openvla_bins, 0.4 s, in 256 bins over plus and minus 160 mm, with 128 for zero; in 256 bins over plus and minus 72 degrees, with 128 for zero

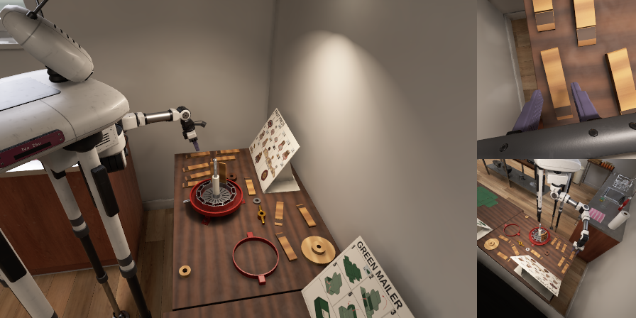R -240 -71 1655, 23 76 61, 26 55 -79, 44. Base. Camera 1730, 2 -82 -57

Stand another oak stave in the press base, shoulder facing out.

127 150 143 128 128 128 101 128 128 128
